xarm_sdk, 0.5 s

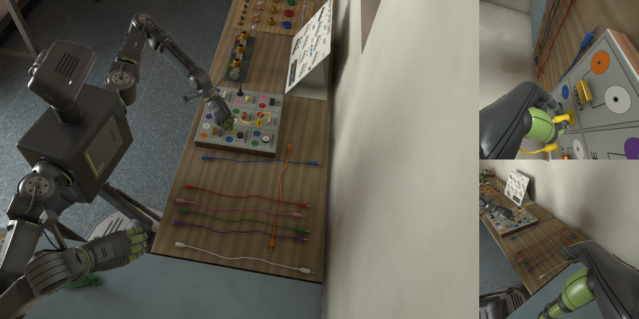R 322 -279 378, -31 39 -87, 77 64 1, 96, tips 15 -12 123, 21 106 124, 4 106 125, -13 107 122, -28 104 102. L 358 416 65, 50 31 -81, -50 86 2, 2, tips 17 -36 124, 15 -62 126, 7 -45 63, -10 -43 56, -22 -42 51. Base. Camera 712 -546 1247, -18 56 -81, 94 34 2
right.set_servo_cartesian([322.2, -278.7, 377.8, 179.5, -29.7, 130.0])
right.set_gripper_position(850)
right.move_thumb(15.0, -12.1, 123.1)
right.move_index(21.1, 105.7, 124.2)
right.move_middle(4.0, 106.3, 125.3)
right.move_ring(-12.5, 106.7, 121.6)
right.move_little(-28.1, 104.4, 102.2)
left.set_servo_cartesian([357.8, 415.8, 65.1, 178.9, 35.8, -150.3])
left.set_gripper_position(18)
left.move_thumb(17.2, -36.4, 124.2)
left.move_index(15.3, -61.9, 126.2)
left.move_middle(6.7, -45.0, 63.1)
left.move_ring(-9.7, -42.6, 56.3)
left.move_little(-22.0, -41.9, 51.2)
base.move(0.0, 0.0, 0.0)

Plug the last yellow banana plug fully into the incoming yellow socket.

right.set_servo_cartesian([321.8, -278.5, 378.1, 179.6, -29.8, 129.9])
right.move_thumb(14.9, -12.0, 123.1)
left.set_servo_cartesian([364.1, 415.6, 86.6, 180.1, 14.4, -149.7])
left.set_gripper_position(57)
left.move_thumb(16.3, -32.3, 124.0)
left.move_index(15.4, -62.8, 124.9)
left.move_middle(6.7, -42.9, 67.0)
left.move_ring(-9.7, -41.6, 58.3)
left.move_little(-21.0, -39.9, 54.2)
base.move(0.0, 0.1, 0.0)
